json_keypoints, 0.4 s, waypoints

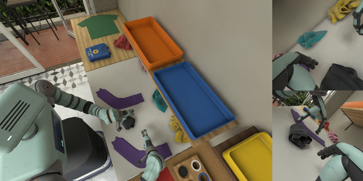R 513 -171 837, -1 28 -96, 28 92 26, 81, tips 12 -11 103, 18 88 105, 3 89 105. L 472 -1 853, 2 -3 -100, -96 -28 -1, 81, tips 13 8 104, 18 -87 105, 4 -87 105. Base. Camera 403 -276 1696, 21 46 -86, 91 -40 1
{"right": {"points": [514.1, -204.4, 952.2, 499.1, -217.5, 823.6, 527.6, -124.8, 850.2], "thumb": [12.5, -10.5, 103.2], "index": [17.6, 88.0, 104.6], "middle": [3.2, 89.2, 105.2]}, "left": {"points": [468.9, 1.6, 972.9, 423.4, -15.5, 852.2, 519.9, 12.7, 853.7], "thumb": [12.5, 8.0, 104.0], "index": [18.2, -87.4, 104.9], "middle": [3.7, -87.3, 105.4]}, "base": [0.0, 0.0, 0.000]}

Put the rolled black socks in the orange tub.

{"right": {"points": [514.1, -204.4, 952.4, 499.2, -217.5, 823.8, 527.7, -124.8, 850.4], "thumb": [12.5, -10.5, 103.5], "index": [17.5, 89.0, 104.6], "middle": [3.2, 89.1, 105.2]}, "left": {"points": [457.3, -13.5, 946.8, 419.9, -34.9, 824.2, 510.3, 6.6, 829.9], "thumb": [12.5, 10.2, 102.9], "index": [18.2, -88.6, 104.4], "middle": [3.6, -89.7, 104.9]}, "base": [0.1, 0.0, 0.000]}
